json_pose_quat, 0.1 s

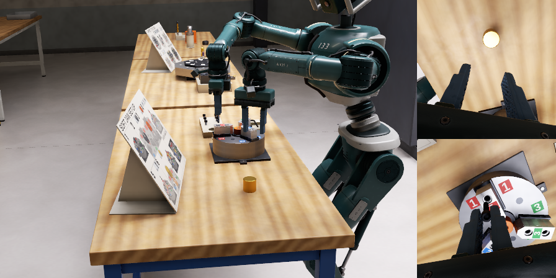R 473 -19 165, 0 0 -100, -26 -97 0, 12. L 401 308 197, 1 1 -100, 87 -50 0, 42. Base. Camera 671 1836 692, -8 -94 -32, -100 9 -2
{"right": {"position": [0.473, -0.019, 0.165], "rotation": [0.002, 0.991, -0.130, -0.001], "gripper": 0.012}, "left": {"position": [0.401, 0.308, 0.197], "rotation": [0.002, -0.866, -0.499, -0.005], "gripper": 0.042}, "base": [0.000, 0.000, 0.000]}

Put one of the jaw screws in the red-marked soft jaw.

{"right": {"position": [0.474, -0.020, 0.164], "gripper": 0.000}}
